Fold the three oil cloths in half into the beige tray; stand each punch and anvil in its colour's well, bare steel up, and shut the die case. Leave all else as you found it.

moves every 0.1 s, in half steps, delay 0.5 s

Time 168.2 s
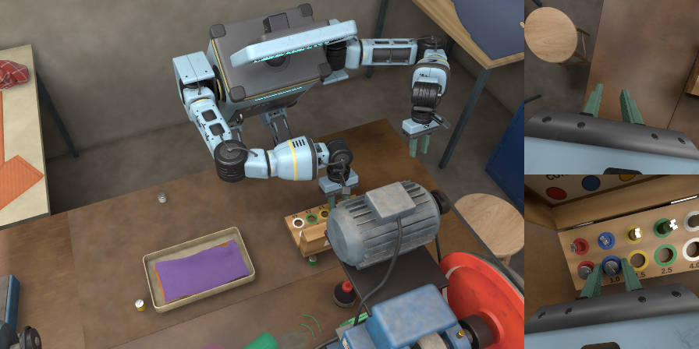C551 R558799456509597476406500465033e476748465 L626782497509596475406500465032e646744582

R467448502
R445456492e449474483
R426472476e429478479
R414488467
R410496461
R410500461
R410498461
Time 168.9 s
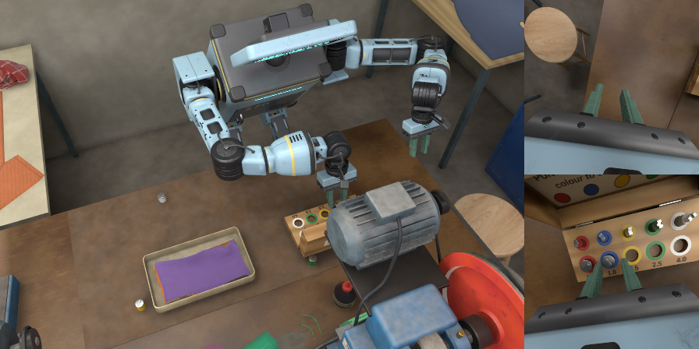C551 R553791456509597476406500465033e470743463 L626782497509596475406500465032e646744582

R410498461500500500500e408500499
R408498461e411500505
R408498461e413500510
R411498460e418502514
R412500456e423500518
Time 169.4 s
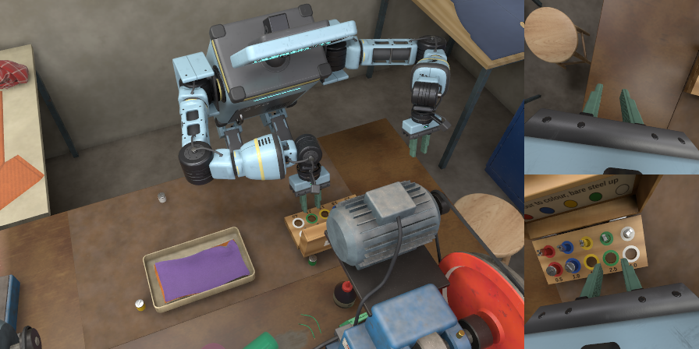C551 R530788447509597476406500465033e446743459 L626782497509596475406500465032e646744582

R413500452
R414500450
R416502451
R416500451
R416500451
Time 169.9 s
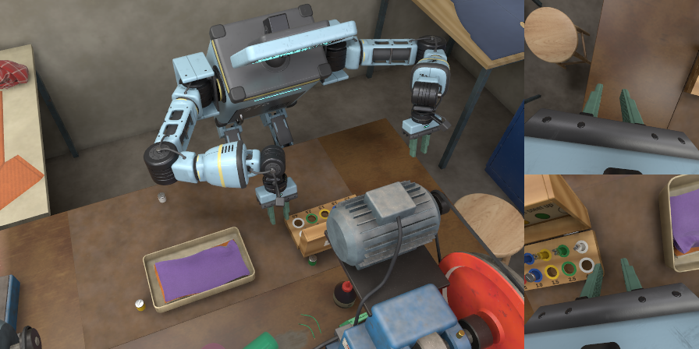C551 R505787437509597476406500465033e423744462 L626782497509596475406500465032e646744582

R414500450e452502525
R414500450e457500524
R414500450e461498524
R416500451e469500520
R414502450e471502519
